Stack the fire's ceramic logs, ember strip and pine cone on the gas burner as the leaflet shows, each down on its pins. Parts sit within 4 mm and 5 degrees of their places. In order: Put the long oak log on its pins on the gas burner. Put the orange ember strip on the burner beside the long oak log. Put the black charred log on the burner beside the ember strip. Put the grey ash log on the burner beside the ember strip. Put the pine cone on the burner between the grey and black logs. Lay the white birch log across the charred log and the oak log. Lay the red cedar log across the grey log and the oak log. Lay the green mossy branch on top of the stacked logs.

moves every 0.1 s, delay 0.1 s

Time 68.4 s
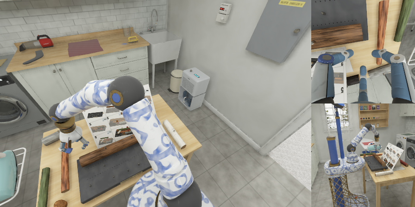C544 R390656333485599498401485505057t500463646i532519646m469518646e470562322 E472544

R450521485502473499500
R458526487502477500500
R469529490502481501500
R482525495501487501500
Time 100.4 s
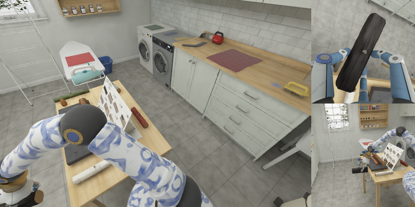C544 R361660280460590485465500594052t500458647i525516645m474517645e453561297 E472544

B489538487
B489539487
B488540487
B488541487
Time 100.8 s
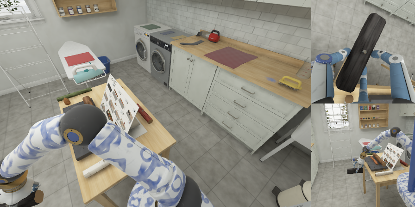C544 R361660279460590485465500594052t500458647i525516645m474517645e453561297 E472544

B488541486
B487542486
B487542486
B488542486
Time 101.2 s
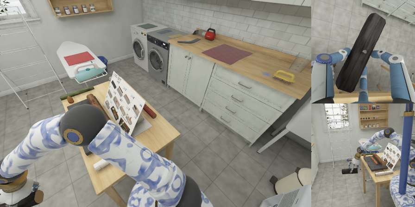C544 R361660280460590485465500594052t500458647i525516645m474517645e455561299 E472544

B488543486
B487543486
B487542486
B488541486
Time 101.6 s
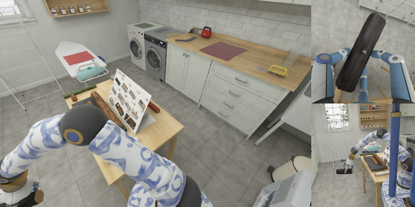C544 R361660280460590485465500594052t500458647i525516645m474517645e455561299 E472544

B488541486
B488541486
B488540487
B488539487
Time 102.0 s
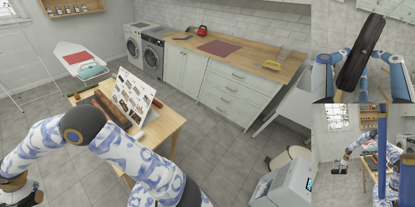C544 R361660280460590485465500594052t500458647i525516645m474517645e453561298 E472544

B489537488
B489536488
B490535488
B490534489
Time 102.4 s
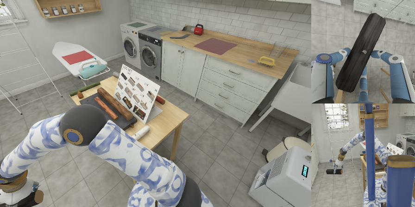C544 R361660279460590485465500594052t500458647i525516645m474517645e453561298 E472544

B490532490
B491531490
B492529490
B492527491
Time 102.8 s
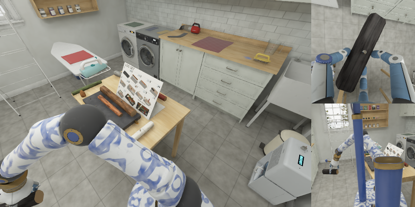C544 R361660280460590485465500594052t500458647i525516645m474517645e454561298 E472544

B492524492
B493523492
B494521493
B495518494
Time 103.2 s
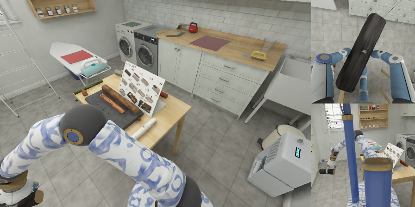C544 R361660280460590485465500594052t500458647i525516645m474517645e454561298 E472544

B495516495
B495514495
B496511496
B498509497
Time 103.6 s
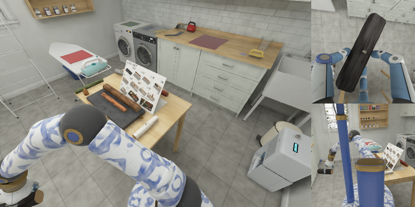C544 R361660280460590485465500594052t500458647i525516645m474517645e455561299 E472544

B498507498
B499504499
hold
B500503496
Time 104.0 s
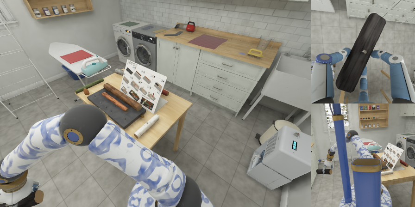C543 R361660280460590485465500594052t500458647i525516645m474517645e455561299 E472544

B501507489
B503513480
B505519472
B507524464
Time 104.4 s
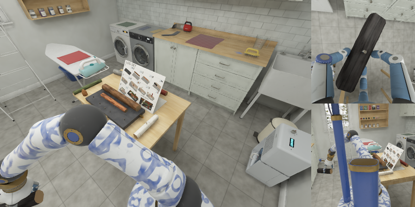C544 R361660280460590485465500594052t500458647i525516645m474517645e454561299 E472544

B508528457
B509533449
B511537443
B512541437
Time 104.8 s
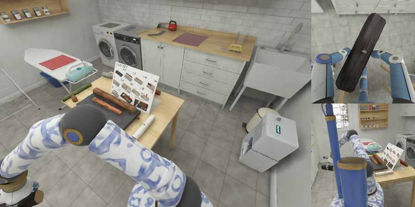C544 R361660280460590485465500594052t500458647i525516645m474517645e453561300 E472544

B513544432
B514547428
B515549424
B516550422
